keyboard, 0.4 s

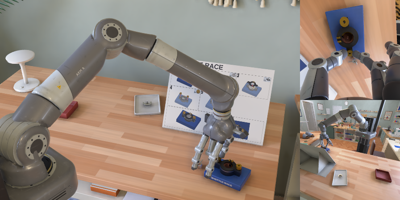R 213 932 1086, 0 100 0, -71 0 -71, 11, tips 0 -19 175, 30 96 175, 0 16 177, -30 96 175. Base. Camera 1013, -2 54 84, 100 3 0

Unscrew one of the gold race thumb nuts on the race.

> d1 q45 x11 index 0 -2 1 ring 0 -2 1
